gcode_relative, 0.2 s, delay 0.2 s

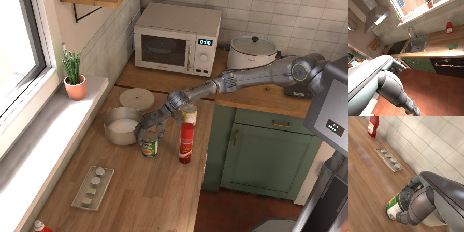R 581 -618 90, 8 -3 -100, 92 -38 8, 67, tips 19 13 148, 25 96 149, 5 98 149, -15 91 145, -33 94 130. L 442 405 599, 0 0 -100, -100 0 0, 114, tips 18 13 147, 25 -124 148, 5 -124 149, -15 -125 145, -33 -123 122. Camera 1155 352 1203, -45 -62 -65, -83 56 4

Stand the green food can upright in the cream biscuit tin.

T1 G91 G1 X0.5 Y-0.7 Z18.0 A0.0 B0.0 C0.0 S51.5
T2 G91 G1 X0.3 Y-0.3 Z0.0
